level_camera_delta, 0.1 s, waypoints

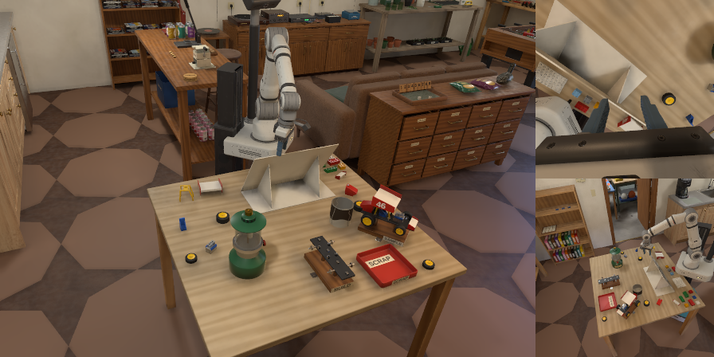R 99 837 1536, -8 99 8, -37 5 -93, 48. Base. Camera 1148, 3 54 84, 100 -5 0

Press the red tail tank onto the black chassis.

R533502497498498497500 B500500500
